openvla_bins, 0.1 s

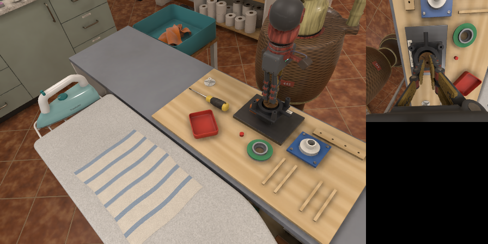R 292 -90 854, 13 64 75, -71 59 -39, 13. Camera 747, -12 -65 -75

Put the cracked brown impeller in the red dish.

124 121 120 128 128 128 17
